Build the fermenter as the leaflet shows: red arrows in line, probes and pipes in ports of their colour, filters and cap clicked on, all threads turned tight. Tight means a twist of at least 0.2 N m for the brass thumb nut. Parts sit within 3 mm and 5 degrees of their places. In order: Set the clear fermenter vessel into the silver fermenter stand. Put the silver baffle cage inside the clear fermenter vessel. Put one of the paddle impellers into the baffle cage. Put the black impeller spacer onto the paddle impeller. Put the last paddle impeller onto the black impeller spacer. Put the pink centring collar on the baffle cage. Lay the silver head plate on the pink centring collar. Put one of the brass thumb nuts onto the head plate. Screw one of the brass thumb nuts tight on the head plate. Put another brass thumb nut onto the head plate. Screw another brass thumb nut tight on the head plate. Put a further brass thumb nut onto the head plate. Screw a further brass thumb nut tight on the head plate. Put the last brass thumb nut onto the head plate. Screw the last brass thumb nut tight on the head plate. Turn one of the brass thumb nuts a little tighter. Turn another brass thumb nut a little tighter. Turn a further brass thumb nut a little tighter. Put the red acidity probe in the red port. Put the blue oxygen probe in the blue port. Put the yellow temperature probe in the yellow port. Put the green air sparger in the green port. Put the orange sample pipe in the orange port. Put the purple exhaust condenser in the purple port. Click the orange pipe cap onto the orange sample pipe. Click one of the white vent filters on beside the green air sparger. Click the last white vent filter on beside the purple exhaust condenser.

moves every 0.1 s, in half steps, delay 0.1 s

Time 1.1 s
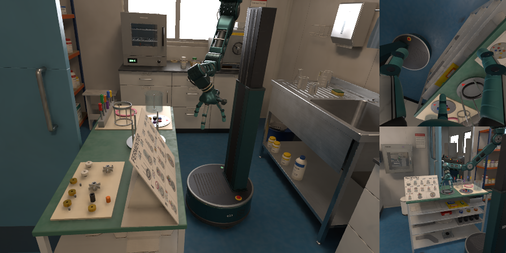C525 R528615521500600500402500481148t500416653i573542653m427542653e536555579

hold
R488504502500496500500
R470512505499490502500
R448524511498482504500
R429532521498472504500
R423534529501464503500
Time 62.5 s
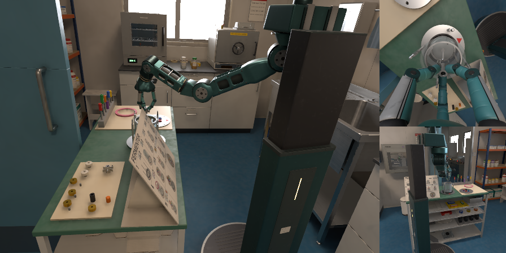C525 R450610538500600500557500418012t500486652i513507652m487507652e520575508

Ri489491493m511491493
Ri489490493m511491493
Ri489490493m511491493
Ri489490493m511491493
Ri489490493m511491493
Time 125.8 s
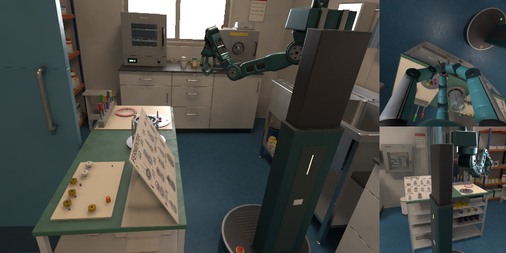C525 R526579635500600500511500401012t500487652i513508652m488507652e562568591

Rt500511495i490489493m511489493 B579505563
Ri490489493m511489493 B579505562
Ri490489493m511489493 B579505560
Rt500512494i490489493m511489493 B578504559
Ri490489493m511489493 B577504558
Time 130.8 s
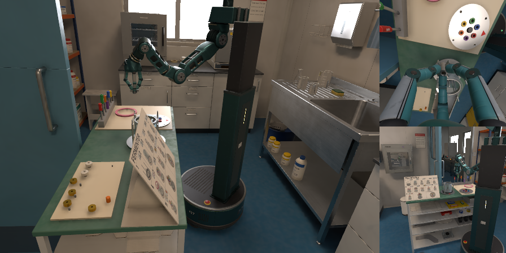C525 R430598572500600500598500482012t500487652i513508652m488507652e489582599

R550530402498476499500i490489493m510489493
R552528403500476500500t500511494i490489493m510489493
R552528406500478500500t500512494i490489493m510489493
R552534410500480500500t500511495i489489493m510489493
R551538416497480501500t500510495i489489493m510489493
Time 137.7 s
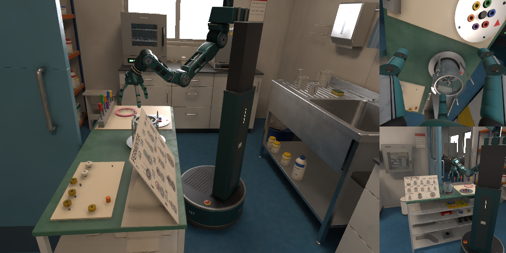C525 R430609565501600500599499488148t500416652i573542653m427542653e492585598

R465502561502514501500
R468510560502514501500
R468518560500514500500
R471526557500514500500
R471530557500514500500
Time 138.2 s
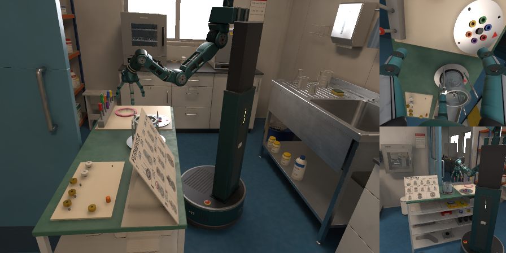C525 R421612580501600500597499475148t500415652i573542653m427542653e488586606

R471530557500512500500
R471530557500514500500
R473530558502514501500
R476530558502514501500
R476530558499512502500
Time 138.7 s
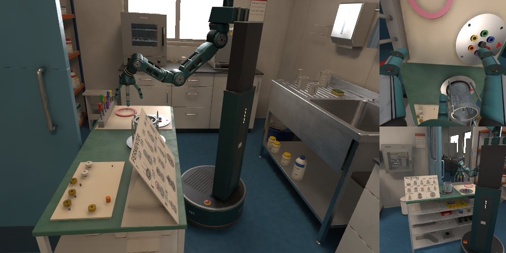C525 R415619593501600500594499465148t500415652i573542653m427542653e486588612

R475530559499512502500
R475528559500512500500
R475528559500514500500
R478528559500514500500
R478530561502512501500
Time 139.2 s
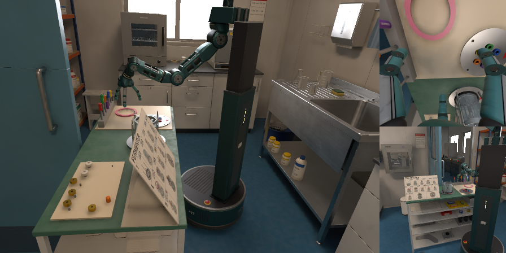C525 R408628610501600500589499454148t500415652i573542653m427542653e484589621

R478530561502512501500
R479528560499514502500
R479528560499514502500
R481530561500512500500
R482534559502512501500
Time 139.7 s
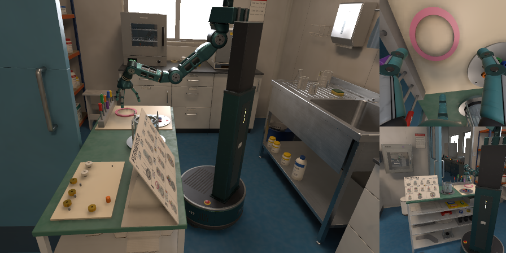C525 R403634624500600499583499445148t500415652i573542653m427542653e482589627

R485536554502510501500
R489536547500510500500
R491532539500508500500
R493528524
R497524512
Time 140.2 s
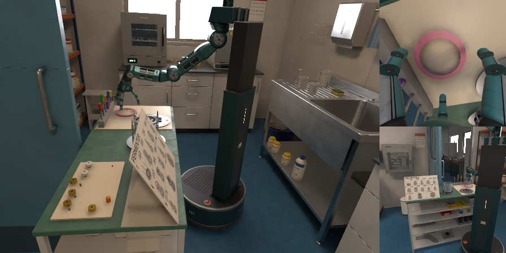C525 R400643636501600500578499438148t500415652i573542653m427542653e479587632

R498514503
hold
hold
hold
R498516499
R496532500
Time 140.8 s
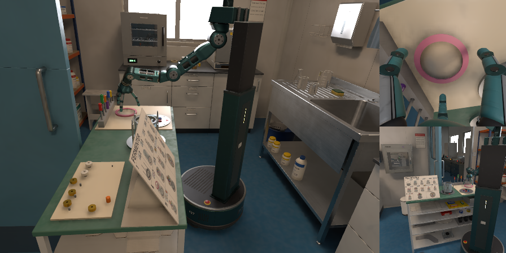C525 R399646637500600500578500438148t500415652i573542653m427542653e479586633

R496538500500502500500
R496534502
R497530501
R500526500
R500516500
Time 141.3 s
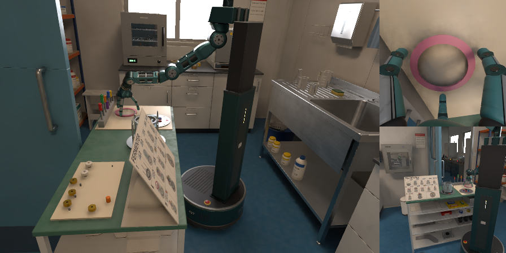C525 R398655637501600500578499437148t500415652i573542653m427542653e476583633

hold
R500500500
hold
hold
Rt500504500i498499500m503498500
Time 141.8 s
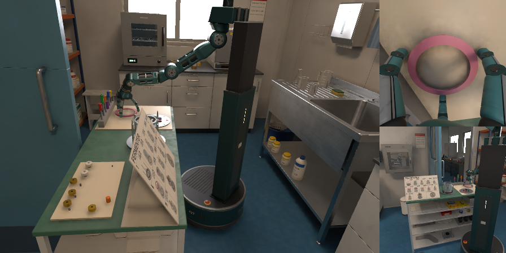C525 R399656637500600500578500437146t500419652i571541653m430540653e476583633

Rt500506500i496498500m505497500
hold
Rt500504500i497498499m503498499
Rt500501501i497498501m503499501
Rt500507503i490494504m510494504
Rt500513504i482490505m518490505
Rt500515503i481489504m520489504
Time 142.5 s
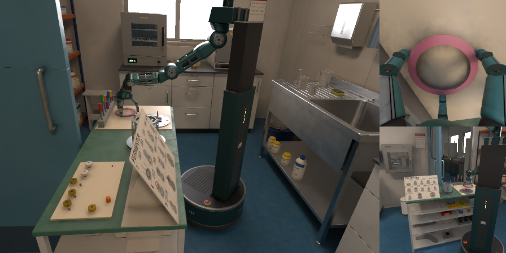C525 R399656637500600500578500437141t500421653i568540653m432539653e476583633

R500498500i481489504
R500480500
R501456498
R503430490500498500500
R507416476500494500500
R515422446500488500500
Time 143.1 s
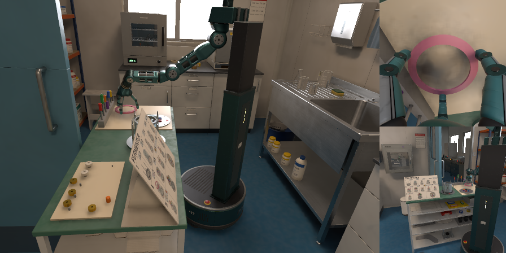C525 R399646635500600500579500438140t500422653i568539653m432539653e479586632

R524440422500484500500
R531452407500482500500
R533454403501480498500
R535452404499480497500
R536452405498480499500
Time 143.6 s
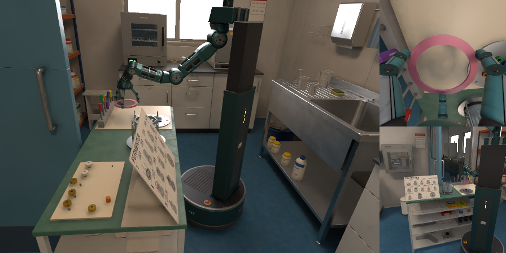C525 R405632617499600500586501449140t500422653i568539653m432539653e483589624

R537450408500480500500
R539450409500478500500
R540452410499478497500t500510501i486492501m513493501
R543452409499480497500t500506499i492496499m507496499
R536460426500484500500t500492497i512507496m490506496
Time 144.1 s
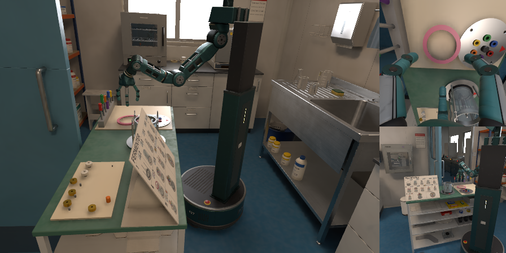C525 R416619591500600500595500467100t500437656i548528657m452528656e487588611

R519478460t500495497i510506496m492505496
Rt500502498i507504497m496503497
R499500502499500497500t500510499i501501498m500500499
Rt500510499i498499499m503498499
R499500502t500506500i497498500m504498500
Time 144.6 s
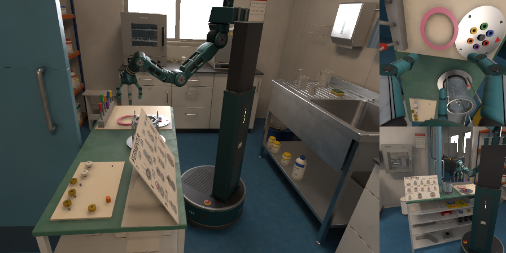C525 R419615584500600500596500472109t500438653i556532653m447531653e488587608

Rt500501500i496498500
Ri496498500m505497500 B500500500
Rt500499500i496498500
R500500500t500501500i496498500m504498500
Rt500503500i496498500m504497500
